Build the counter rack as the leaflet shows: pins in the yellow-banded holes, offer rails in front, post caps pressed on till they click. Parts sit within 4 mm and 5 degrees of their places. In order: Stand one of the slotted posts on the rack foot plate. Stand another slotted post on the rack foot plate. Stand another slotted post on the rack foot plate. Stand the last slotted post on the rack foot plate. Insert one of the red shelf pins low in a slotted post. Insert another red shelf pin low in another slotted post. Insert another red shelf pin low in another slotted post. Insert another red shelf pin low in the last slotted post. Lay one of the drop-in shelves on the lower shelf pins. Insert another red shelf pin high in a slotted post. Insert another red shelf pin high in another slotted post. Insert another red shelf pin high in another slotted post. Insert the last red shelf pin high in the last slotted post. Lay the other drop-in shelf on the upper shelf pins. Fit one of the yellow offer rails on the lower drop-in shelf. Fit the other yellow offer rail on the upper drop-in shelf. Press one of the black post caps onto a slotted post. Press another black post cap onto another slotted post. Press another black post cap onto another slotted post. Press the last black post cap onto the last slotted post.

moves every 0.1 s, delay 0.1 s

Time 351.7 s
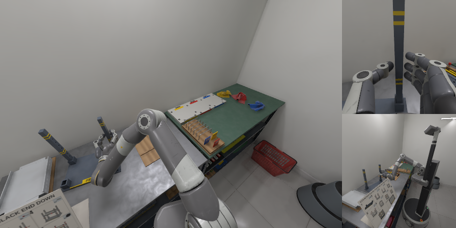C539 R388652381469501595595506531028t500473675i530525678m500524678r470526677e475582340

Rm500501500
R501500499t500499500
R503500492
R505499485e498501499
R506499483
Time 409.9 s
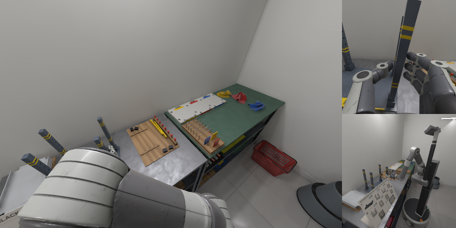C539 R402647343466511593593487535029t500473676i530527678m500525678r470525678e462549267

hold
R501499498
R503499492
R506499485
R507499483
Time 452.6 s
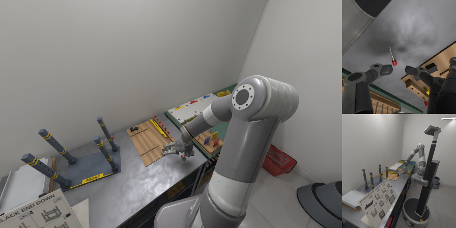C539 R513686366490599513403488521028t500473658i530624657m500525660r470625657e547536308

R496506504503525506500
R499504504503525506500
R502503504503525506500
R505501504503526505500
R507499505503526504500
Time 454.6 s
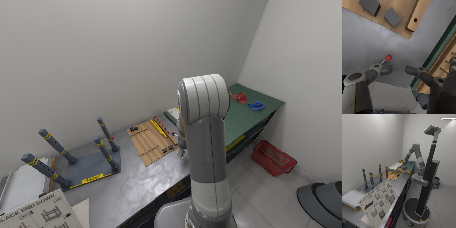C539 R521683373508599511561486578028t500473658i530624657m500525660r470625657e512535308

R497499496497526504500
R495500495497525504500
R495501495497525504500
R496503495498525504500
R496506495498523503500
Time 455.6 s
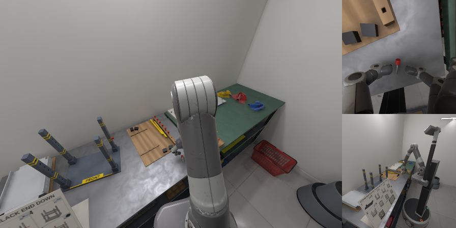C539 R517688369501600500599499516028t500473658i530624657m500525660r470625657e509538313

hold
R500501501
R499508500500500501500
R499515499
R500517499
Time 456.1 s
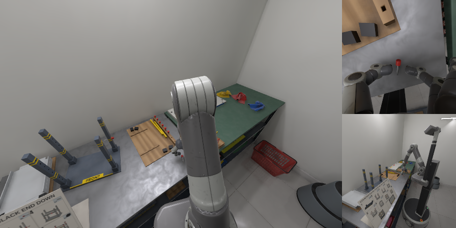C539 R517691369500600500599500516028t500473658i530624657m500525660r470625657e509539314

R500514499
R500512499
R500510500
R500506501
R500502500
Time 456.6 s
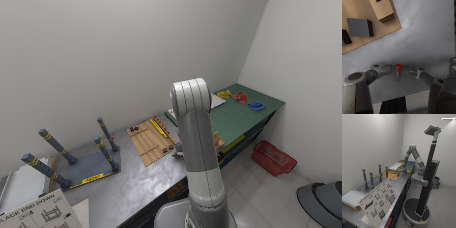C539 R516698368500600500599500516028t500473658i530624657m500525660r470625657e508542320

hold
Rt500504500m500496500
Rt500505500m500495500
Rm500495500
Rt500504500m500495500
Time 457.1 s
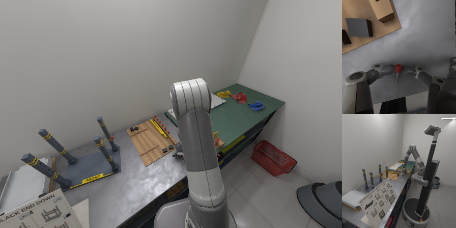C539 R516698368500600500599500516021t500476658i530624657m500521660r470625657e508543321

Rt500503500m500495500
Rt500503500m500495500
Rt500503500m500495500
Rt500504500m500495500
Rt500501500m500498500
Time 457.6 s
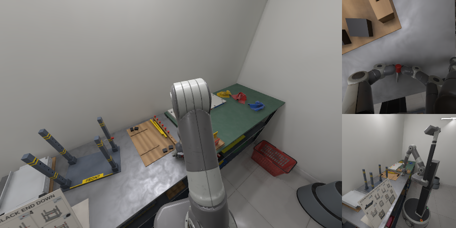C539 R516698368500600500599500516011t500480658i530624657m500514660r470625657e508543321

Rt500503497i500498502m500494496r500497502
Rt500507495i500494505m500487492r500494505
Rt500511493i500493506m500482489r500493506
Ri500492506m500484490r500492506
Rt500512494i500492506m500482490r500492506
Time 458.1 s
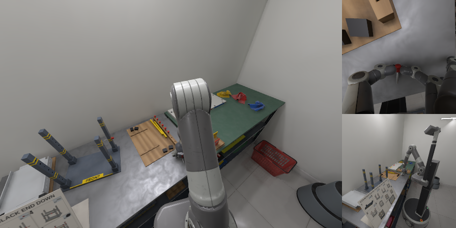C539 R516698368500600500599500516008t500481658i530619662m500512659r470619662e508543321

Ri500492506r500492506
Ri500492505r500492505
Ri500492505r500492505
Ri500492505r500492505
Ri500492505r500492505
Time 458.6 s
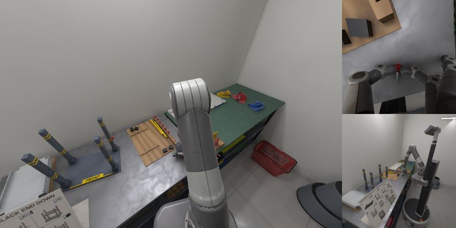C539 R517698369501600500599499516007t500482658i530610668m500512660r470610668e508543321

hold
Ri500492505r500492505
hold
R499501499i500492505r500492505
R498495499
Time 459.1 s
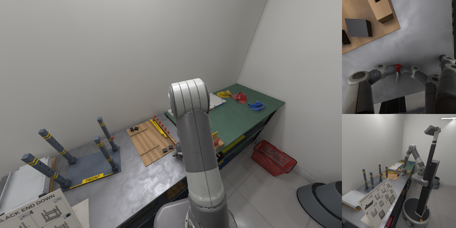C539 R517697369502600500599498516007t500482658i530607670m500512660r470607670e507542320

R498489499
R500487500
R501487500i500497501r500498501
R500492500
hold
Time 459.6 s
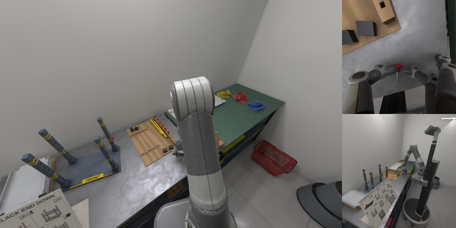C539 R516692368500600500599500516007t500482658i530598675m500512660r470600675e508540316

Ri500497501r500499500
hold
Rt500512492m500481488r500499500
Rt500513492m500480487r500497501
Rt500514492m500478487
Rr500497501
hold
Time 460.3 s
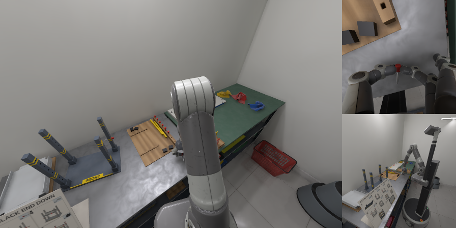C539 R516692368500600500599500516007t500482658i530595676m500512660r470596676e509539316

hold
R494490500501503502500
R486481499502507504500
R476481498503511505500
R468488498504514506500
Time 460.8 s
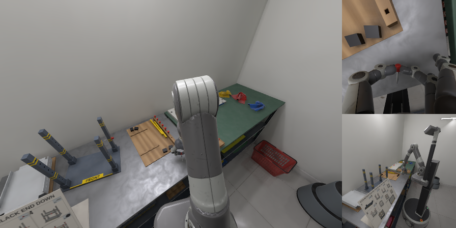C539 R513687368497600502599503511007t500481658i530595676m500512661r470594676e509537311

R463493498504516508500
R462495496505516508500
R461495493505516508500
R459495492505516508500
R457495489504516508500
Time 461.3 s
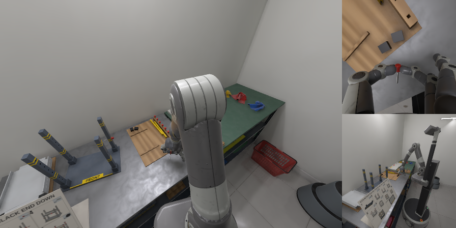C539 R493683367486598513597516482007t500482658i530595676m500512661r470594676e508533303

R456494487504516508500
R456492487505516508500
R458491488505516509500
R461490490505516509500
R463489492505516508500
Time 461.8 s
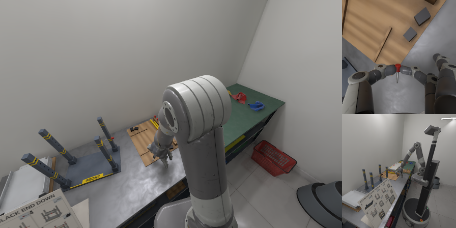C539 R469679361478594527583533455007t500482658i530595676m500512661r470594676e506531294

R463487493505515508500
R464486493505515509500
R464486494505515510500
R463485495504515510500
R460484494504514510500
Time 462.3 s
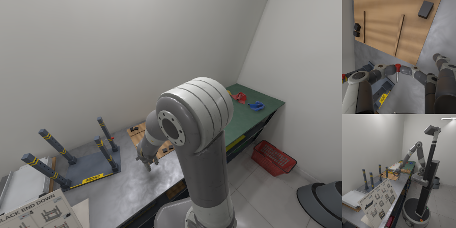C539 R449673357473587542560549437007t500482658i530595676m500512661r470594676e504530289

R458485493504514510500
R457486493504513510500
R455487492503512510500
R463491491502508507500
R474495492502503503500
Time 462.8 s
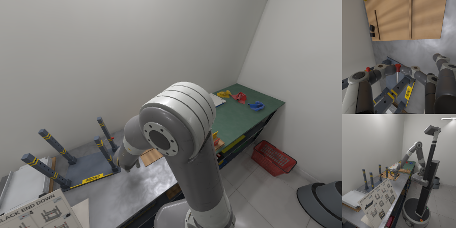C539 R426665354471578555531562428007t500482658i530595676m500512661r470594676e497531287

R487498496501501502500
R497499499500500501500
hold
hold
R500500500
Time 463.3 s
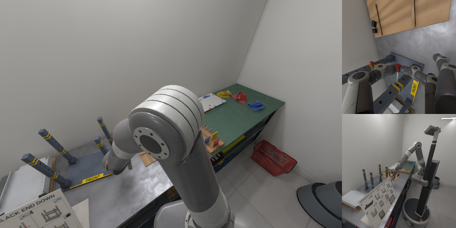C539 R419664352470576557527564428007t500482658i530595676m500512661r470594676e494532287

hold
R498501499
R494501497
R491501496
R492500496
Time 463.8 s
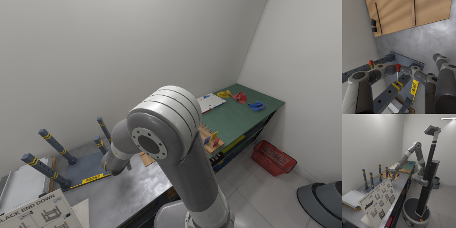C539 R417664351470576557527564428007t500482658i530595676m500512661r470594676e493533287

R493499497
R493499497
R495500498
hold
hold
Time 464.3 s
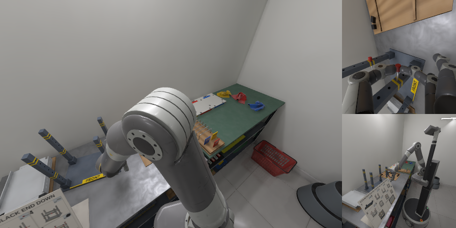C539 R414664350470576557527564428007t500482658i530595676m500512661r470594676e491533287

hold
hold
R493500497
R486500494
R483500493
R485499494t500511494m500483490
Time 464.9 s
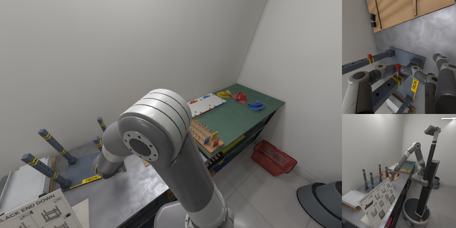C539 R410664348470576557527564428007t500482658i530595676m500512661r470594676e489534287

R492500496t500504498m500494497
R498500499t500499500m500501500
Rt500498500m500502500
Rt500496500m500504500
Rt500495500m500505500
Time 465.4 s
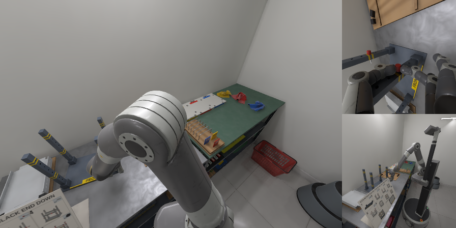C539 R407664347470576557527564428010t500480658i530595676m500513661r470594676e487535287

Rt500491500i500514493m500510500r500514493
Rt500495499i500517491r500520489
Rt500498499i500517490m500506499r500522486
Ri500515489r500516489
Ri500513490r500511491
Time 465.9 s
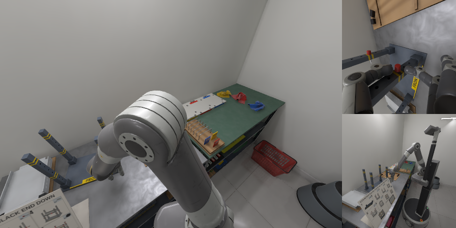C539 R407664347470576557527564428026t500474658i530612667m500523660r470615665e487535287

Ri500510492r500507495
hold
Rr500504497
R501500501i500501499r500502498
R508500503
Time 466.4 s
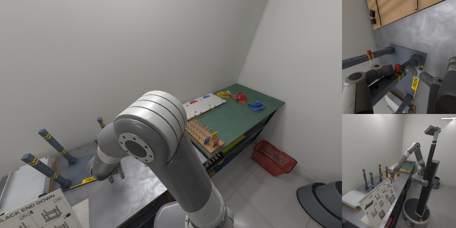C539 R407664347470576557527564428027t500474657i530624658m500524660r470625657e487535287

R514499506
R511498509r500503497
R504496511
R497495512
R494494513
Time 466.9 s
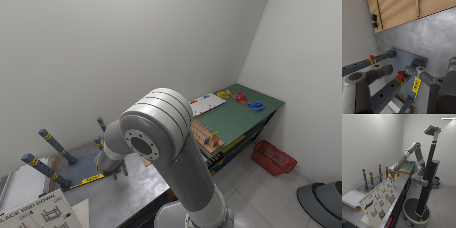C539 R411663351470576557527564428027t500474657i530624657m500524660r470622659e490534287

R494496509
R494498503
R494499499
R494499498
R496500498
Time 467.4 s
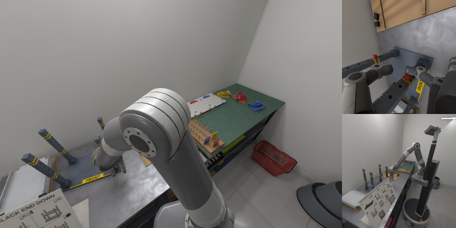C539 R407661354470576557527564428027t500474657i530624657m500524660r470622659e489535289

R499500499
R508500503
R515500506
R512500505
hold
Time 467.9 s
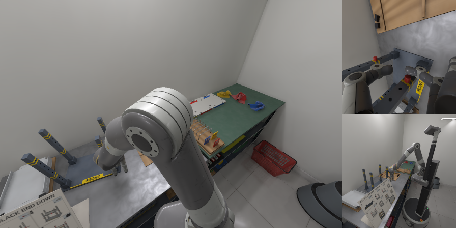C539 R410661356470576557527564428026t500474657i530624657m500524660r470622659e490534289

hold
hold
R501499500
hold
R501499501
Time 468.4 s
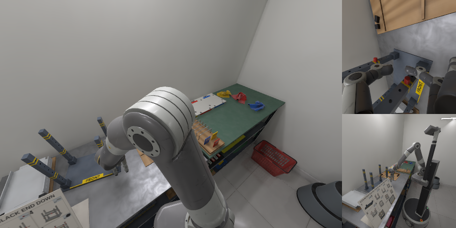C539 R411661356470576557527564428026t500474657i530624657m500524660r470622659e490534289

R506496506501497499500
R511491513502492499500
R510482520504486498500
R505475525505480498500
R501472526505477498500
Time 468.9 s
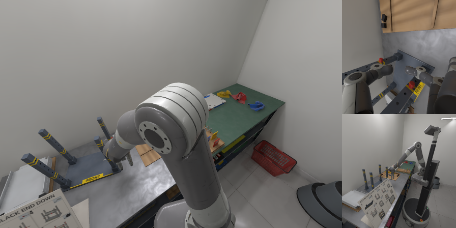C539 R414655362463575555539567437026t500474657i530625657m500524660r470622659e495532288

R500472526506477497500
R499474523506478496500e508497496
R497476519505480496500e500498493
R497477517504480495500e499499497
R500478518504480493500
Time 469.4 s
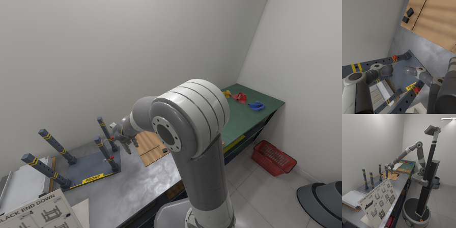C539 R413642374447573544565568466026t500474657i530625657m500524660r470622659e502530287

R503481517505479491500
R502484514505478490500
R502483513505479489500
R503481512505480488500
R503475508505480487500
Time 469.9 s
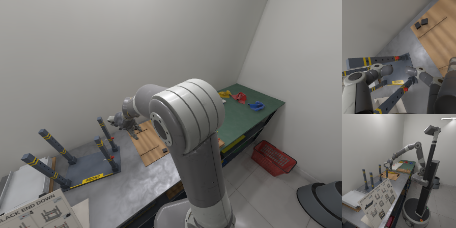C539 R414632382447580530584554502026t500474657i530625657m500524660r470622659e501531289

R504468505505481486500
R504460503505483486500
R504454500504485487500
R506451498504487487500
R508451498504488486500
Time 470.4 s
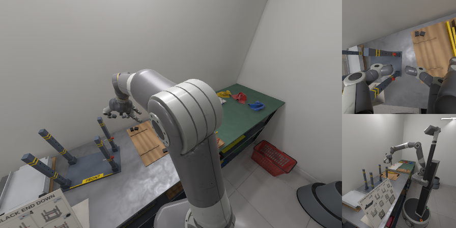C539 R417611384461589522589530535026t500474657i530625657m500524660r470622659e500531289

R514456499503488485500
R522464501502489484500
R525475502502491486500
R523485503502493488500
R515493502501496492500
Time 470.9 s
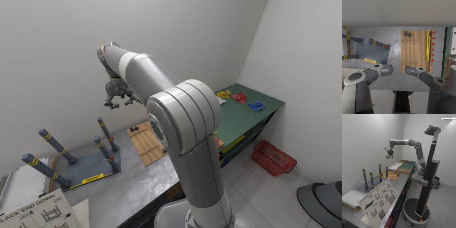C539 R429592384482596522584504553026t500474657i530625657m500524660r470622659e500531289

hold
R500501500
hold
hold
B500500498
B499500492
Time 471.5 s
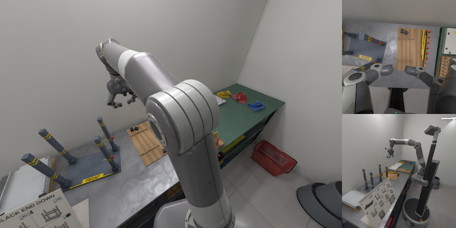C539 R431591385486596522583500555026t500474657i530625657m500524660r470622659e499531290

B498500482
B497500473
R502500501 B497500466
B496500458
B495500451
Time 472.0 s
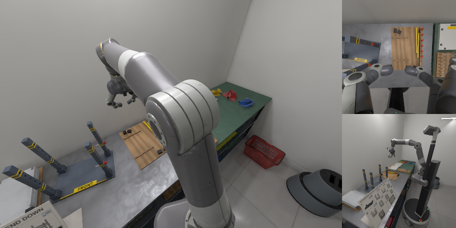C539 R432591385486596522583499555026t500474657i530625657m500524660r470622659e499531289

R501499500 B494500444
R501499500 B494500438
B494500433
B493501428
R501500500 B492501424
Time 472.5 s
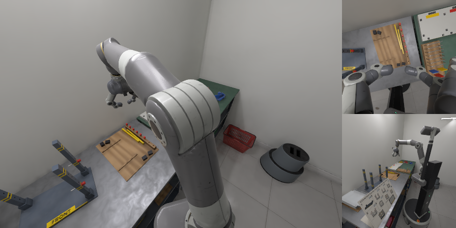C539 R432591385486596522583500555026t500474657i530625657m500524660r470622659e498531289

B492501422
B492501421
B492501420
B492501419
B492501420
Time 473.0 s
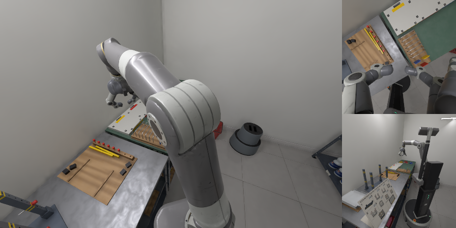C539 R432591385486597522583500555026t500474657i530625657m500524660r470622659e498531289

B492501421
B493501424
B493501428
B494501433
B494501438
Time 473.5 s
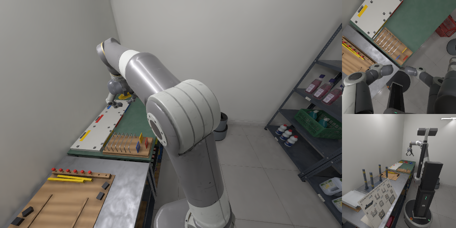C539 R432591385486597522583500555026t500474657i530625657m500524660r470622659e498531289

B494501443
B495501450
B496501457
R499500500 B497501465
B498500473
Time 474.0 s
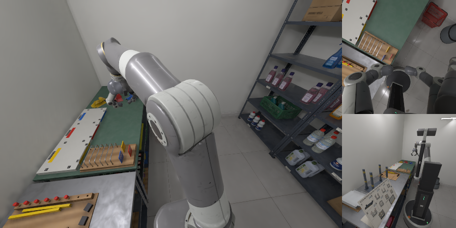C539 R432591385486596522583500555026t500474657i530625657m500524660r470622659e499531289

R499500499 B498500481
R499500499 B499500489
B498500497
B491500501
R500500499 B479500502
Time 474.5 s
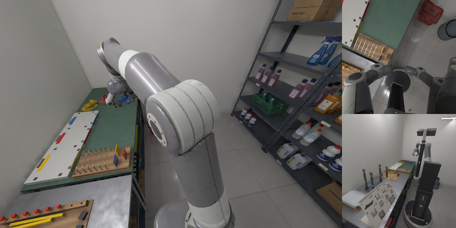C539 R431591384486597522583500555026t500474657i530625657m500524660r470622659e499531290

B467500503
B458500505
B450500505
R500500500 B443500505
B438500505
